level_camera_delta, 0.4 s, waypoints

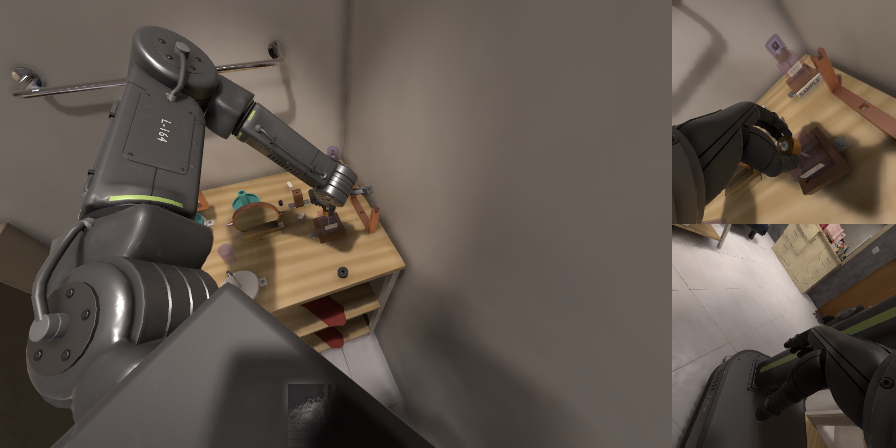R 163 809 -260, -12 99 5, -82 -7 -56, 81, tips 13 -10 103, 18 89 104, 3 90 105, -11 90 102, -24 88 86. L -23 503 453, 0 100 -1, 35 -1 -94, 23, tips 13 -22 104, 20 -57 105, 6 -58 104, -8 -34 52, -17 -33 47. Base. Head 35 51. Camera 1361, 0 78 62, 100 0 0

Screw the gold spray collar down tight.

R500500500 L500500499500614499485t500488497i499506498m500505498r500500498l500500498 B500500500 E499500
